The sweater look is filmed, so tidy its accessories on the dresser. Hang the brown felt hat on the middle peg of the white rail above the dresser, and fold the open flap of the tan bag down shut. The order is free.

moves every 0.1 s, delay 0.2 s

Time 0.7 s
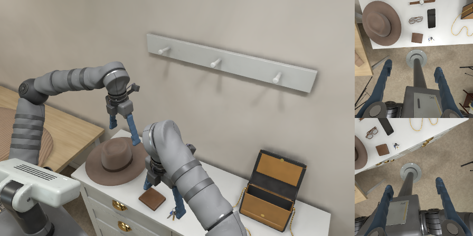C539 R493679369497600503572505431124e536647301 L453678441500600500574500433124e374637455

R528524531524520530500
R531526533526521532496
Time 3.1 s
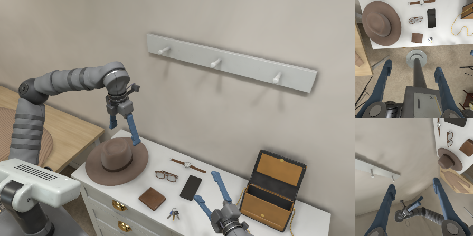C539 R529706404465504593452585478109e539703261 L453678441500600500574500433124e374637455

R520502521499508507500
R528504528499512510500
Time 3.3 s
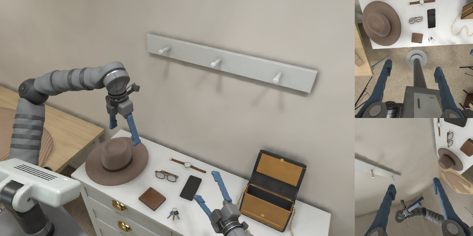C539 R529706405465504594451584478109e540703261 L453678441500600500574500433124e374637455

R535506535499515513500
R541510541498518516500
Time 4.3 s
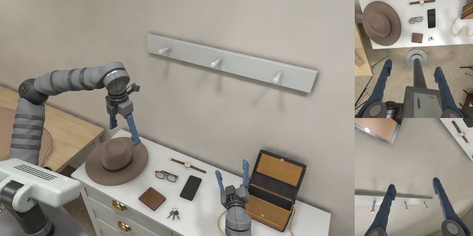C539 R561717435512504599416554508109e549710287 L453678441500600500574500433124e374637455

R539542530495534516500e500501564
R533539524495533513500e497499564
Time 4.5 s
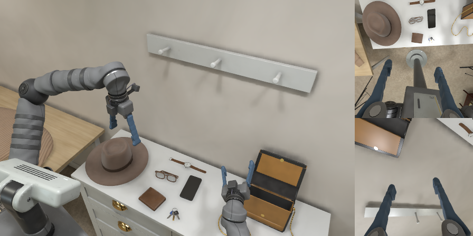C539 R569724442528509596413544521109e550711296 L453678441500600500574500433124e374637455

R527533518496533509500e494498563
R522527513496531506500e491496561
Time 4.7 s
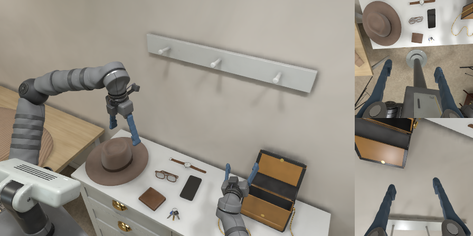C539 R576730447542515589414537535109e550712306 L453678441500600500574500433124e374637455

R516520508497530503500e489495558
R511513505497527500500e487494554
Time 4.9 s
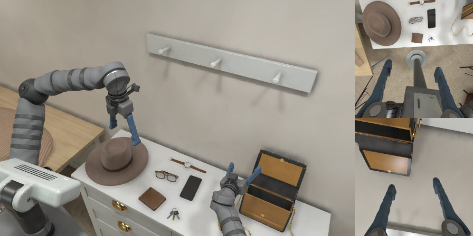C539 R581736451556520580419532548109e550712316 L453678441500600500574500433124e374637455

R506506502498525498500e486494549
R503501500498522496500e486494544
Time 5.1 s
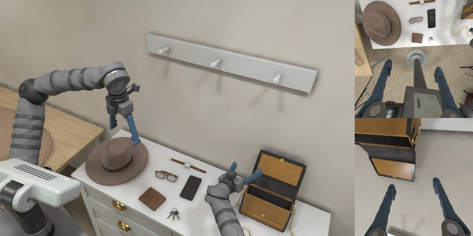C539 R584740452567523570427531560109e548711325 L453678441500600500574500433124e374637455

R500497499499519495500e486495539
R498494499500515495500e487495532
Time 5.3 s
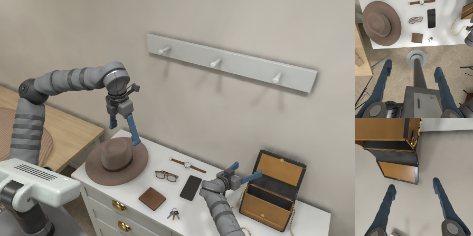C539 R585741453576524560436533569109e546710332 L453678441500600500574500433124e374637455

R497493499500512495500e489496526
R497493499500509496500e491497520
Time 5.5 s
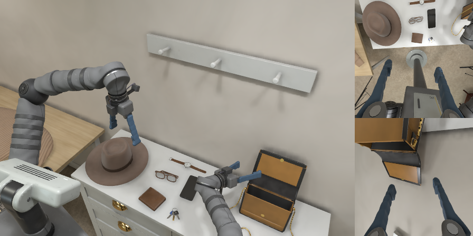C539 R585741453583522551444534575109e544709339 L453678441500600500574500433124e374637455

R497495500500506497500e493498514
hold
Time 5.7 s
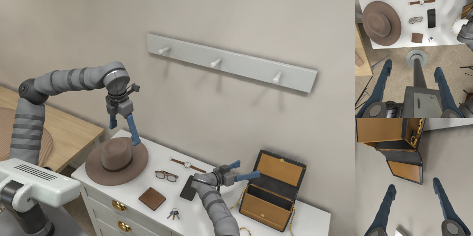C539 R585740453587520545451536579109e542709343 L453678441500600500574500433124e374637455

R500499500500502499500
hold
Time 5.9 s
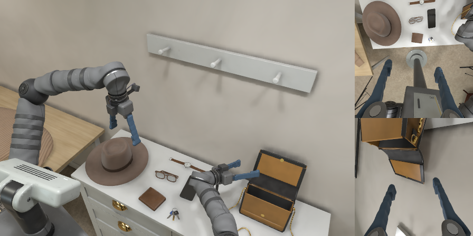C539 R584739453589518542455537581109e541708346 L453678441500600500574500433124e374637455

R500500500
hold
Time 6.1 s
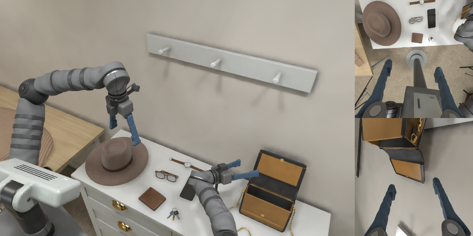C539 R584739453590517540456537582109e541708346 L453678441500600500574500433124e374637455

hold
R505502503
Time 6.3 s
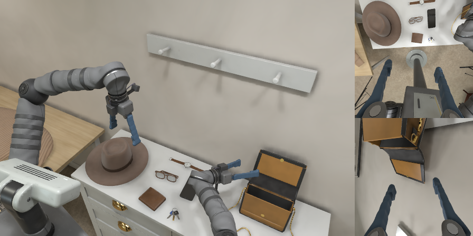C539 R584739453590517540456537582109e541708347 L453678441500600500574500433124e374637455

R513506506
R525512512
R536516517500500500497
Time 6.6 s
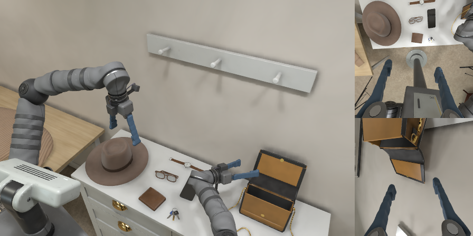C539 R585739453590517540456537582109e541708347 L453678441500600500574500433124e374637455

R542518520
R543517520500500500497
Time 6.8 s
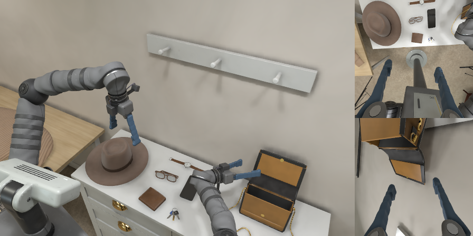C539 R588741454590517540456537582109e540709348 L453678441500600500574500433124e374637455

R540513518500500500497
R535510516
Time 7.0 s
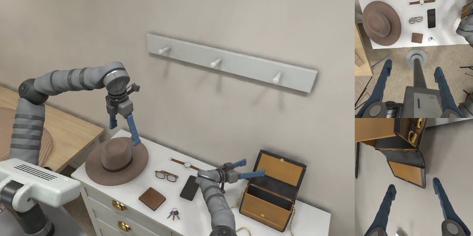C539 R594743457590517540457537582109e538709351 L453678441500600500574500433124e374637455

R530506511501501501500
R525503506503503501500
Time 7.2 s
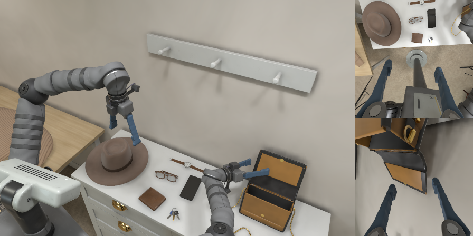C539 R601746460590517539457537582106e536710355 L453678441500600500574500433124e374637455

R514497494508508503500
R503492483514513504500
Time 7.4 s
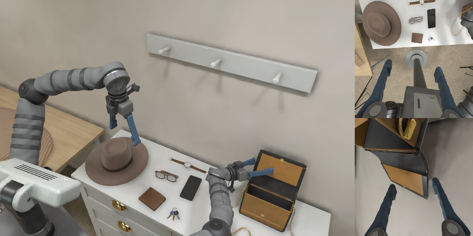C539 R606747463590517539457537583106e533711358 L453678441500600500574500433124e374637455

R491488472521518505500e503504495
R483487466527520506488
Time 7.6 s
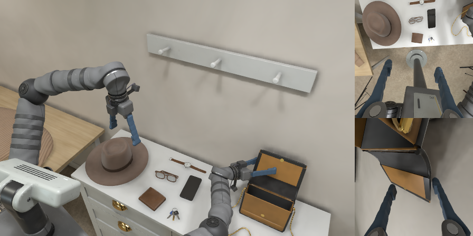C539 R609747463591517537459534585106e531712361 L453678441500600500574500433124e374637455

R477489464534520507500
R473492464540517508474
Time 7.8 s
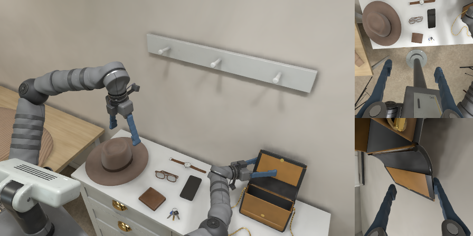C539 R608745459594516531466525591106e532713360 L453678441500600500574500433124e374637455

R471496467545514508500
R472501469548512508483
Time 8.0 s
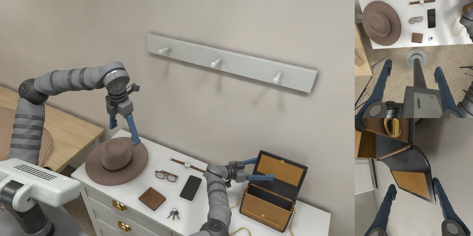C539 R604743454596516523475508597106e533714358 L453678441500600500574500433124e374637455

R472502473549510508500
R473503476550509508497e501533477
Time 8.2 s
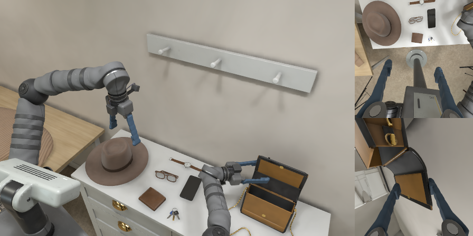C539 R600743449597515519483484597081e535718354 L453678441500600500574500433124e374637455

R475504478550508508500
R478504480550508508500
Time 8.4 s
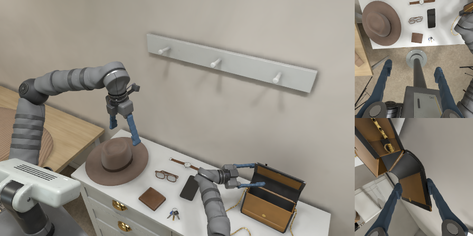C539 R595743444597515518490459591072e536723350 L453678441500600500574500433124e374637455

R480504481550508508500
R482505481550508508496
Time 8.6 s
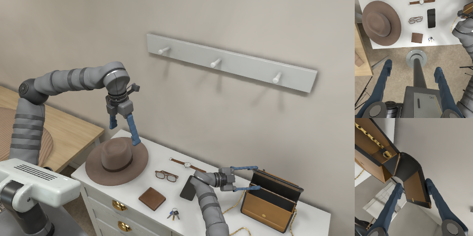C539 R591743441597515517496436577069e536728346 L453678441500600500574500433124e374637455

R485506479549508508500e490534482
R487509477550508508500e490534480
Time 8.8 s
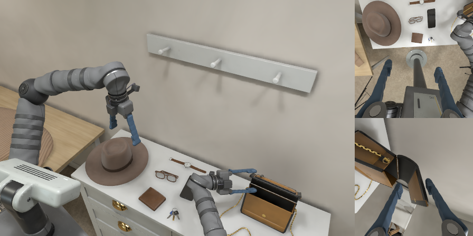C539 R588744438597515517502418557069e535734343 L453678441500600500574500433124e374637455

R489513474550508509500
R490519472551508509500
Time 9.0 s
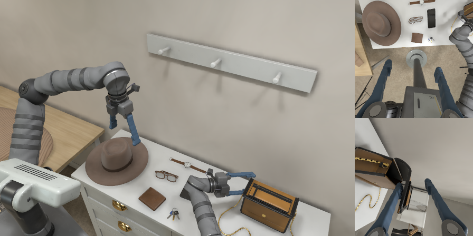C539 R585745435597515517508406533065e533740341 L453678441500600500574500433124e374637455

R492526473550508509500
R494532476549508508500
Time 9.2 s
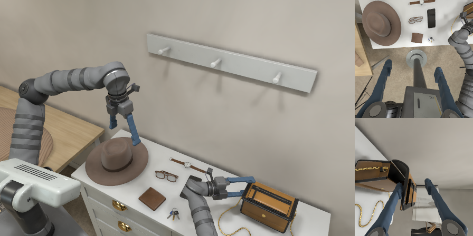C539 R583747431597514517514401506065e532745337 L453678441500600500574500433124e374637455

R496538482546507507500e481532480
R496541488542506507500e481527485
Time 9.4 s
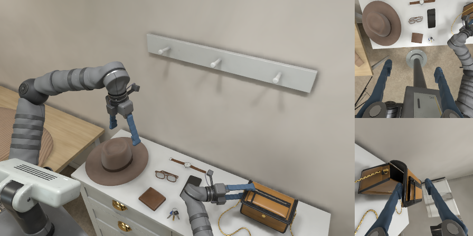C539 R582750427597515517518404478065e529751333 L453678441500600500574500433124e374637455

R492537494535505506500
R486530499527504505500
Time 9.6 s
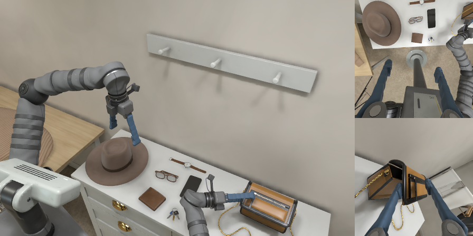C539 R581756423597514517521414454065e526757330 L453678441500600500574500433124e374637455

R477518502517503503500
R468507504509502502505
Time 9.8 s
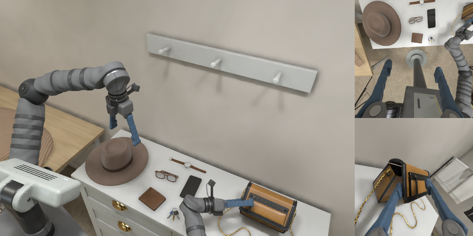C539 R581762422597514517522426436065e523760328 L453678441500600500574500433124e374637455

R461494503
R457482501501500500518
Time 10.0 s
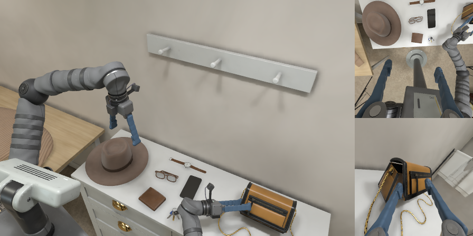C539 R578766422598514517522435427065e520763328 L453678441500600500574500433124e374637455

R453469495e482511507
R451457491500500500513e482510508
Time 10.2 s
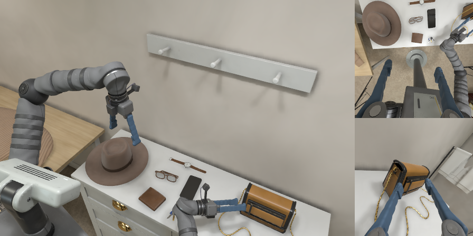C539 R572766423598514517522438425066e516766329 L453678441500600500574500433124e374637455

R451448487e481510511
R456445484500500500505e481508513
